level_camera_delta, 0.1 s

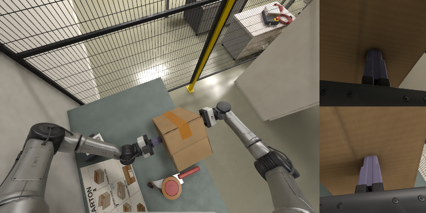R 190 689 176, -91 0 -41, -35 -54 77, 0. L -2 689 87, 91 0 41, -35 -54 77, 0. Base. Head 0 69. Camera 1740, 0 93 36, 100 0 0

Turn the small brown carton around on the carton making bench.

R497500497469500486500 L502499501469501486501 B500500500
